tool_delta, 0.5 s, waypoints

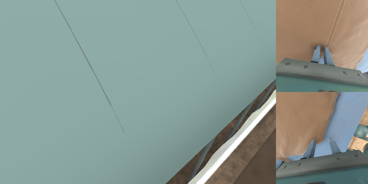R 83 1013 1368, 0 100 0, -87 0 49, 43. L 336 1046 1328, -26 94 -23, -73 -34 -59, 13. Base. Camera 1065, 1 66 75, 100 -2 0

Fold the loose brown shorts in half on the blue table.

R500499529500500529500 L500498505500500500501 B500500500
